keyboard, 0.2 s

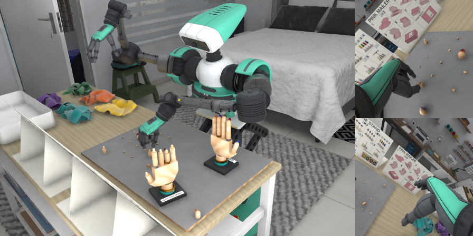R -334 319 1309, -1 100 0, -72 0 -69, 96, tips 15 -12 123, 21 106 124, 4 106 125, -13 107 122, -28 104 102. L -157 648 1087, -6 100 -2, 94 6 33, 11, tips 15 -29 125, 15 -66 126, 7 -43 74, -10 -40 66, -21 -39 59. Base. Camera 1512, -3 44 90, 100 6 0

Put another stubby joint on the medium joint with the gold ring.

L> f12 x6 thumb 0 -3 0 index 1 4 0
